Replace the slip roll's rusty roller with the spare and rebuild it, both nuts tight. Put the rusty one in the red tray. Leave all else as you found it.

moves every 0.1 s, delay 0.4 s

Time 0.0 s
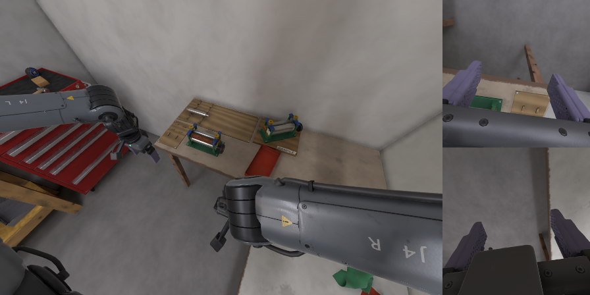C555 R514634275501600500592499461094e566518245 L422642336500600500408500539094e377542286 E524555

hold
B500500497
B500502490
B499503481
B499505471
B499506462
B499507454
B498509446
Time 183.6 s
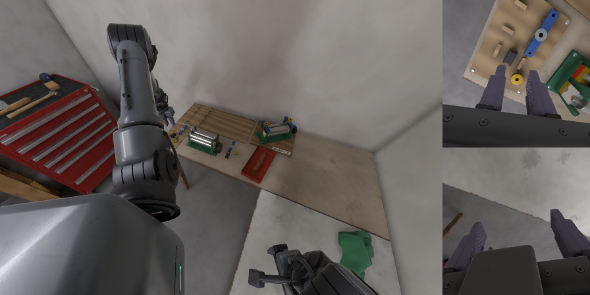C552 R541630241500600499514499401094e542513181 L423663419503600508599498488031e444538362 E582552

L499511499499506501500
hold
L501500500500500500500
hold
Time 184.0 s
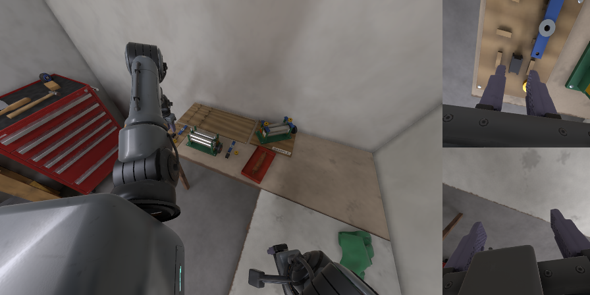C552 R541630241500600499514499401094e542513181 L422674419501600501593500463031e446549367 E582552

hold
hold
hold
hold
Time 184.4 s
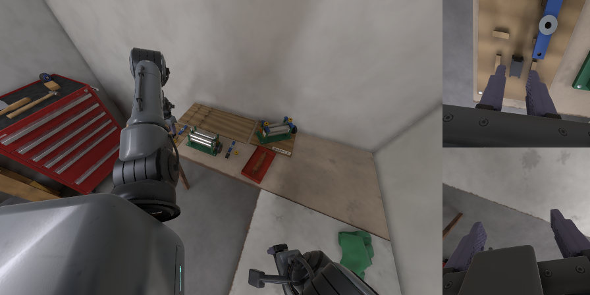C552 R541630241500600499514499401094e542513181 L421677419500600500591500458031e447552368 E582552

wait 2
L499508499500500500497
L499516499500500500497
L500518499
L500513500
L500507500
hold
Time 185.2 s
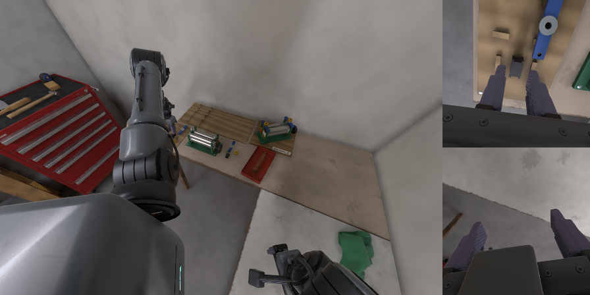C552 R541630241500600499514499401094e542513181 L421678419500600500591500458031e447553368 E582552

hold
L500500500500501500472
hold
L500500500500500500500
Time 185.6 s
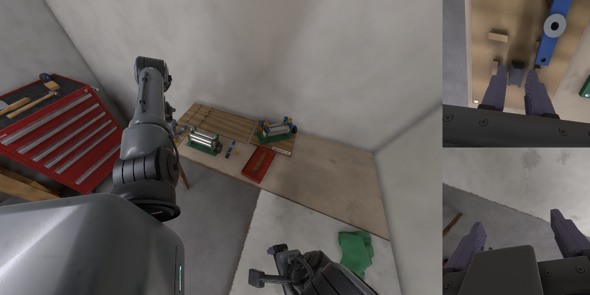C552 R541630241500600499514499401094e542513181 L421684418500600500591500458028e447558369 E582552

hold
hold
hold
L500490500
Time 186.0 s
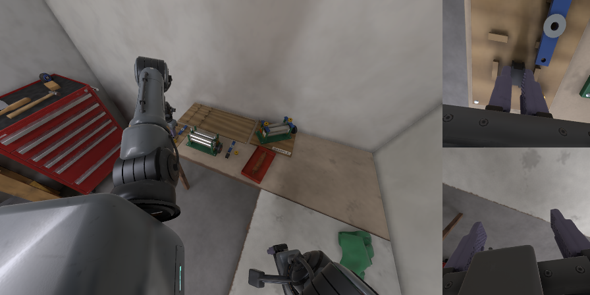C552 R541630241500600499514499401094e542513181 L421684419500600500591500458017e447558369 E582552

L500478500
L500463502501500498500
L502453500501500496500
L505448498500500494500
L511448496500500493500
L522455490501500492500
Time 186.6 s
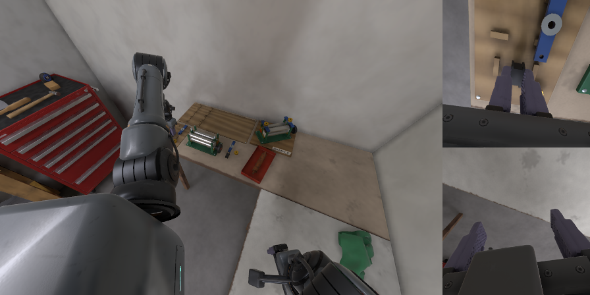C553 R541630241500600499514499401094e542513181 L421679419500600500591500458017e447554368 E582552

L535465485502500492500
L545480480501500492500
L550492478501500492500
L546502479501500493500
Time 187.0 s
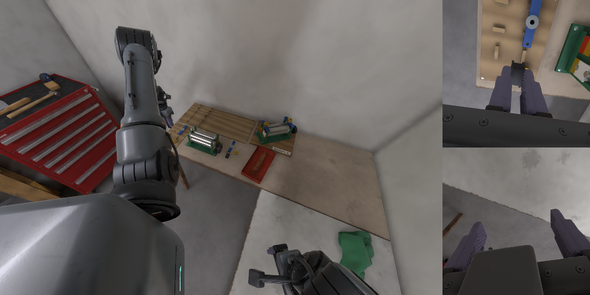C552 R541630241500600499514499401094e542513181 L424658418508600502590494458017e445536362 E582552

L538509482501500494500
L523516489
L510521496500500498500
L503521500
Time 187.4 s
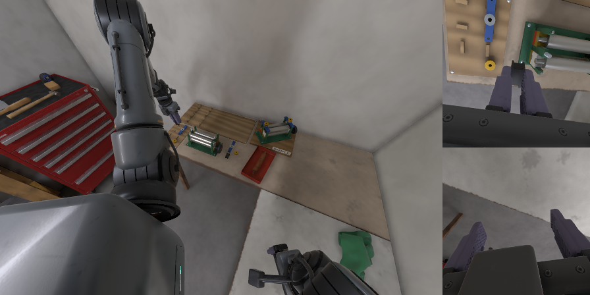C552 R541630241500600499514499401094e542513181 L442647410520598505589484457017e448522355 E582552

L501518501
L500510500
L499503500
hold
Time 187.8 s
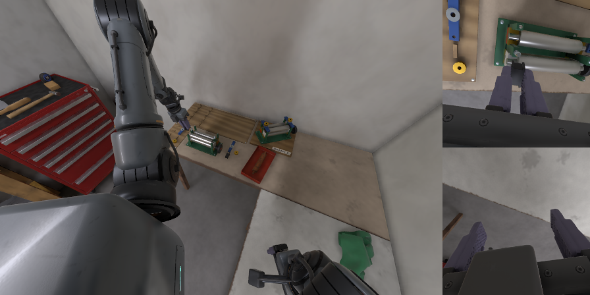C552 R541630241500600499514499401094e542513181 L453654405525597505588479457017e448524356 E582552

hold
L500501500
L500502500
L500504500
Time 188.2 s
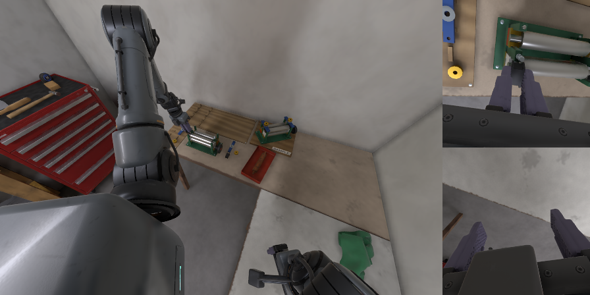C552 R541630241500600499514499401094e542513181 L453659405526597505588479457017e448527358 E582552

L501503499
L502501498500499501500
L503502497501499505500
L503502497501500509500
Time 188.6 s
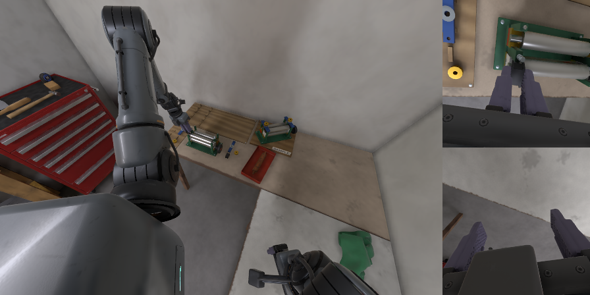C552 R541630241500600499514499401094e542513181 L453659405526597505588479457017e448528358 E582552

L502503497499500511500
L502503499497500512500
L502503499495500511500
L502503500495500509500
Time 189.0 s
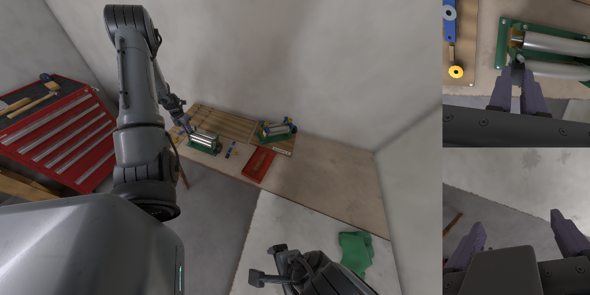C552 R541630241500600499514499401094e542513181 L454660404520598507589484458017e449527358 E582552

L501505500496500505500
L500506500
L500505500
L500505500
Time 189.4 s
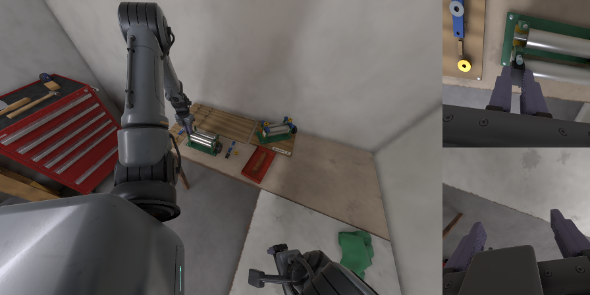C552 R541630241500600499514499401094e542513181 L454661404503600502591499458017e457526359 E582552

L500505500
L500505500
L500504500
L500503500
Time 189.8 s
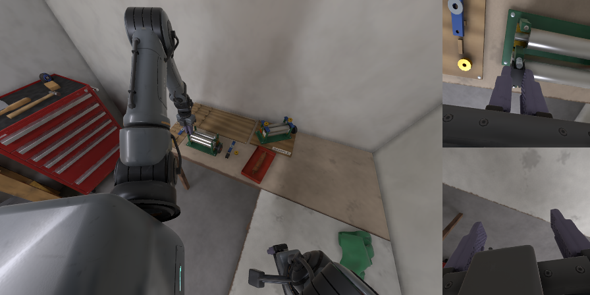C552 R541630241500600499514499401094e542513181 L455663404500600500591500458017e459529360 E582552

hold
hold
L500500500500500500512
hold
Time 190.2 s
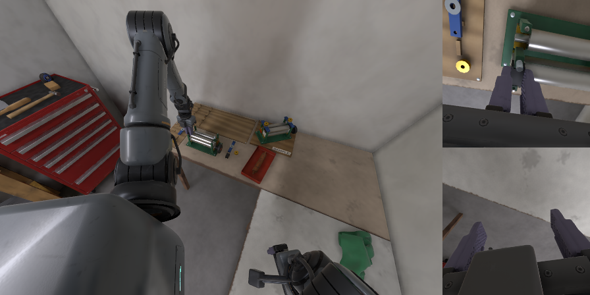C552 R541630241500600499514499401094e542513181 L455665404500600500591500458017e459530361 E582552

hold
hold
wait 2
L500496500
L500488500
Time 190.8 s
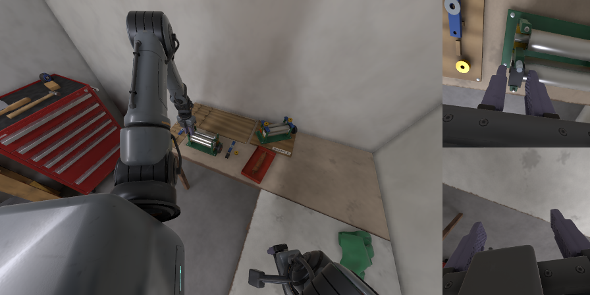C552 R541630241500600499514499401094e542513181 L455665404500600500591500458029e459530361 E582552

L497478503
L493471506
L485475514500500500503
L474487524
L467499530500500500504
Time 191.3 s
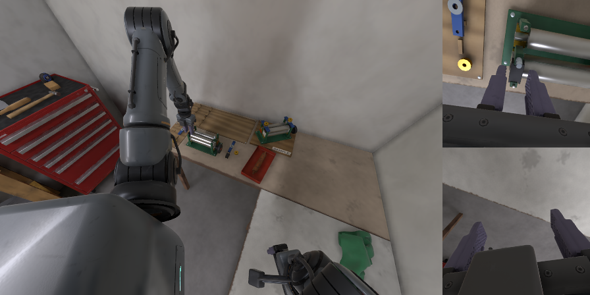C552 R541630241500600499514499401094e542513181 L454661405500600500591500458029e459528360 E582552

L465508532
L469519528
L476532521
L484541514
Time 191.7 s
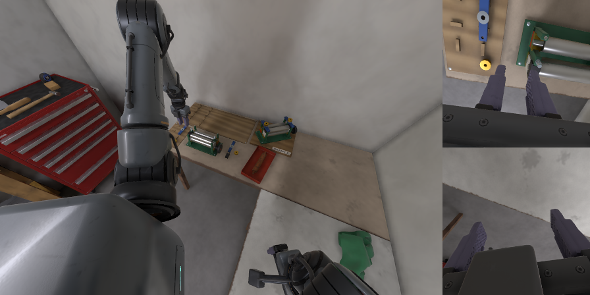C552 R541630241500600499514499401094e542513181 L446653413500600500591500458033e457525358 E582552

L492544507
L498538502
L500528500
L500516500
